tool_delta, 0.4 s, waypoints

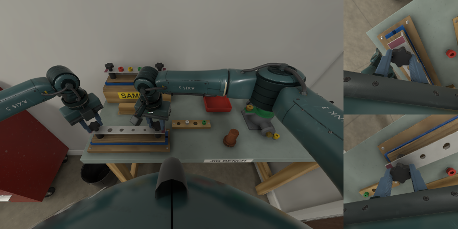R -57 441 330, 4 100 2, -97 4 23, 35. L -295 438 327, -1 100 0, 68 1 74, 35. Base. Head 0 49. Camera 556, 0 75 66, 100 0 0

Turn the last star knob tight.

R501502500499500603465 L500501500500499603465 B500500500 E501500
